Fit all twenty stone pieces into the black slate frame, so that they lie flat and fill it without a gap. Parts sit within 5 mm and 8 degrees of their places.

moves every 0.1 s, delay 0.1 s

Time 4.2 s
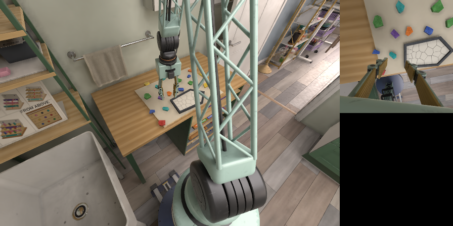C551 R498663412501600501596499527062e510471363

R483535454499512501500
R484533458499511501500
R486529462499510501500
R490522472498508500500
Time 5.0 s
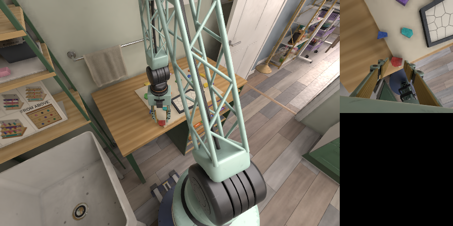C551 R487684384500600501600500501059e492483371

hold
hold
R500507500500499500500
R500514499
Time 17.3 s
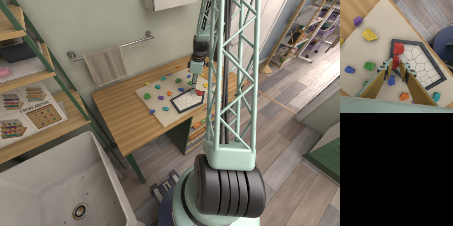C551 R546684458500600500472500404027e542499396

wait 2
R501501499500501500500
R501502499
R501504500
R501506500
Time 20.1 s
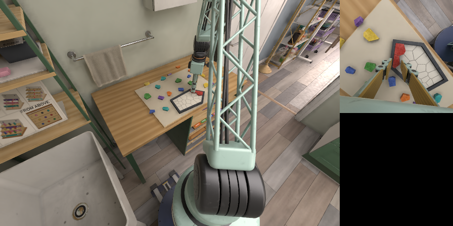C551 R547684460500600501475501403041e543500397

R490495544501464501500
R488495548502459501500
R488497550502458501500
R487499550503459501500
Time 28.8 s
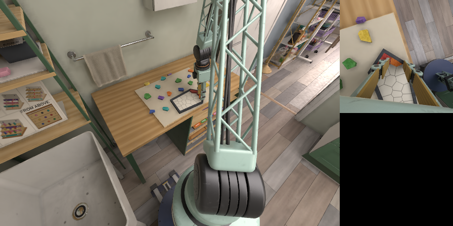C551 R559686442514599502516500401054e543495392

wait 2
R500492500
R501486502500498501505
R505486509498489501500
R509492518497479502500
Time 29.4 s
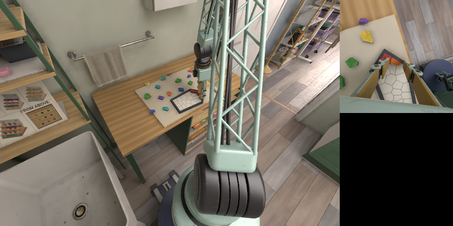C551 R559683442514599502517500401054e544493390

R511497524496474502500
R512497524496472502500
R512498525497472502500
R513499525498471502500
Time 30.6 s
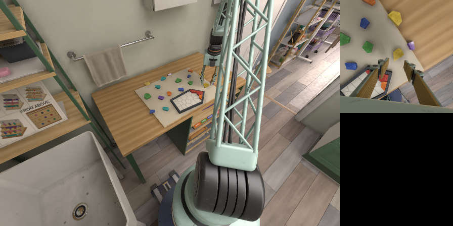C551 R575682475501600499600499492059e559506399

R506508512502486501500
R502504505502494500500
hold
hold
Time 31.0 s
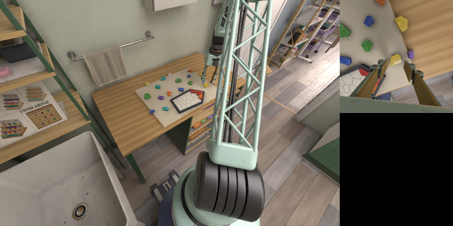C551 R577684479500600499600500509059e562512403

hold
hold
R500508500
R500515500500499500500
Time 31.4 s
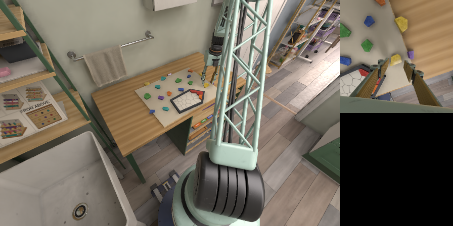C551 R577684479500600500600500509059e562511403

R500516500
R500509500
R500503500
hold
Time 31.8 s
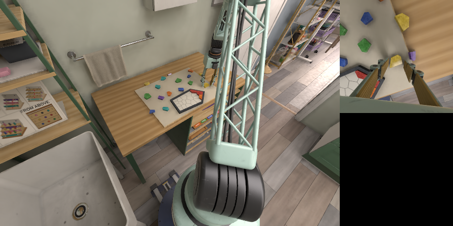C551 R577690479500600500599500510059e562515405

hold
R500500500500500500474
R500500500
hold
hold
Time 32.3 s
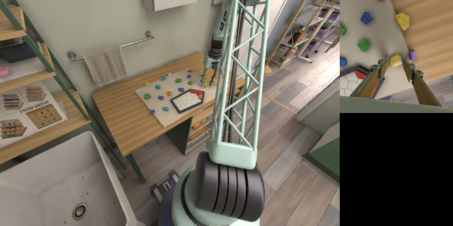C551 R577690479500600500599500510053e562515405

hold
hold
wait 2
R500490500
R499481498500502500500
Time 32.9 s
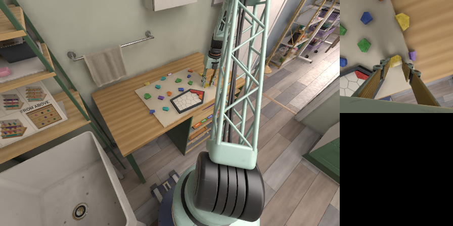C551 R577690479500600500599500510046e562515405

R493477488500513500500
R486482476500525500500
R480487466499533500500
R477490461499537500500
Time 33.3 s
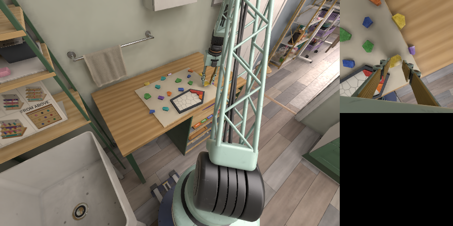C551 R575683476500600501600500497046e560507399

R477495460498539501500
R477498460498540501500
R477500461498540501500
R477501460498540501500
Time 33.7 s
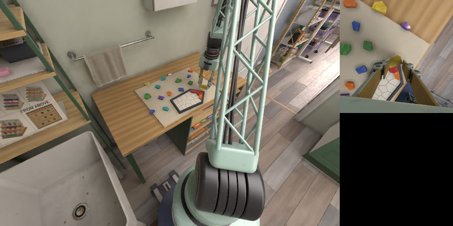C551 R565680458501600502580500440046e554497392

R477502461498539501500
R479504463499537501500
R482505468498532501500
R487505476498524501500
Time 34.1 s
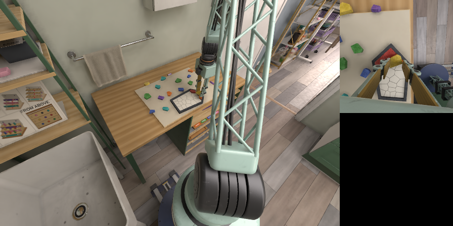C551 R556680444501600501541501409046e548491388

R491505486498515501500
R496506494
R499506499
hold
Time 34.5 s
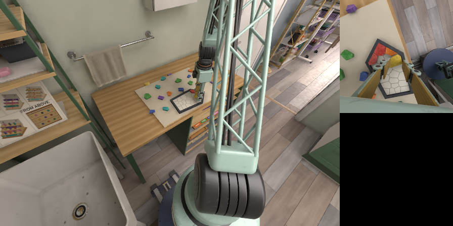C551 R551683435501600500511500401046e546490387

hold
hold
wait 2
R501501501
R501502501
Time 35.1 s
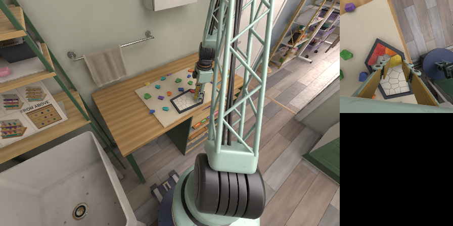C551 R551684435500600500511500401046e546491388

R501505500
R500507500
R500508500501500500500
R500507499
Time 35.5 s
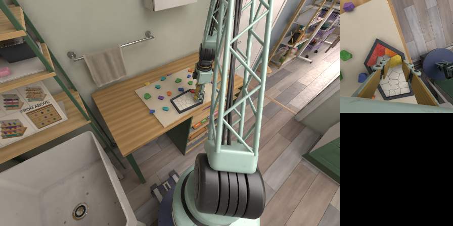C551 R552685435500600499511499401046e547492389

R501505499
R502503499
hold
hold
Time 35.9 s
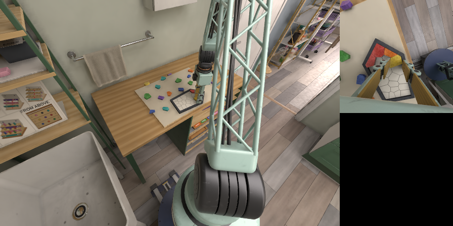C551 R552688435500600500511500401046e547494391

hold
hold
hold
hold
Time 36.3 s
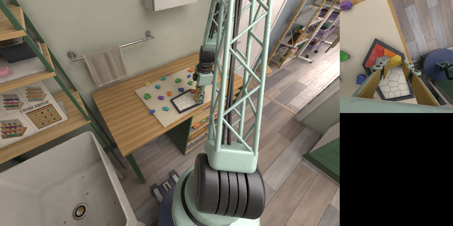C551 R552688434500600500511500401046e548494391

hold
R501500500500500500510
R501500500500500500506
hold
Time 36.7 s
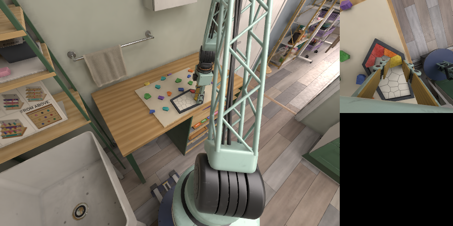C551 R552688434500600500511500401051e548494391

hold
hold
hold
R500493500
R500485503500498500493
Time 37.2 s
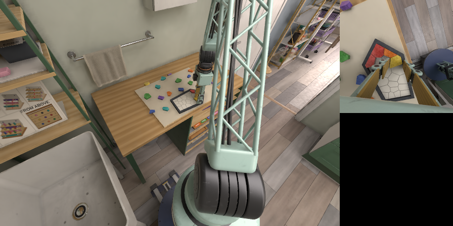C551 R552688434500600500511500401053e548494391

R499483519500485500500
R498488538499471500500
R498494551499462500500
R498496556500459500500
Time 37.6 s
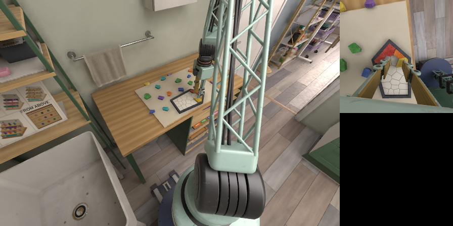C551 R552682444500600499538500408046e547492389

R499497558501457500500
R498499558501457500500
R498499558502457500500
R498500557502457500500
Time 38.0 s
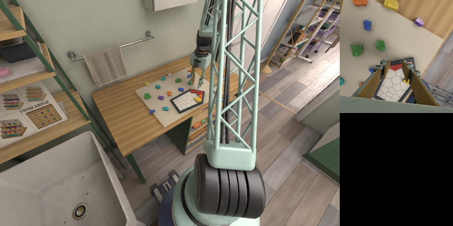C551 R551680468500600498585499447046e545501397

R498500557502457501500
R498501558503457501500
R498502558503457501500
R498503558503457500500
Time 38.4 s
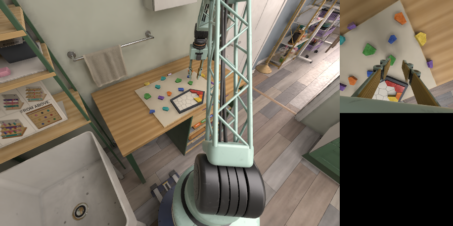C551 R550680492500600498600501508046e545514407

R498503558503458500500
R498504558503458500500
R499506557503458500500
R499508554503460501500
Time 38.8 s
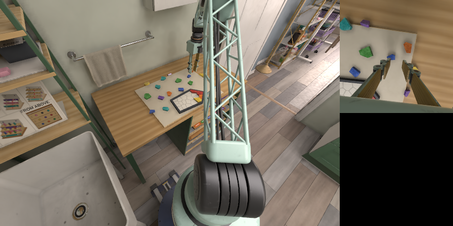C551 R550680513500600498581501558046e544531417

R499509543503468501500
R499510530503478500500
R499507516503489500500
hold
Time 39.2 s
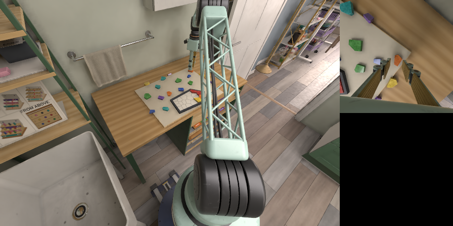C551 R549683531500600497546503589046e543551425

hold
hold
hold
hold
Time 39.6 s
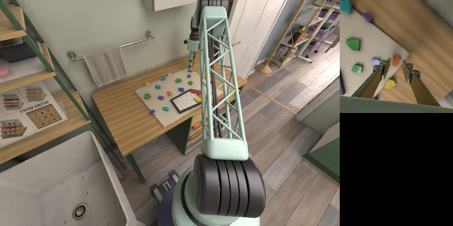C551 R549684533500600499543501590046e543551425

R500508501
R500515502500499500500
R499517502
R499510501
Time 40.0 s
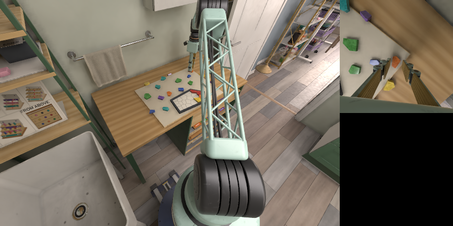C551 R549688533500600499542501591046e543553426

R500503501
hold
hold
R500500500501500500474
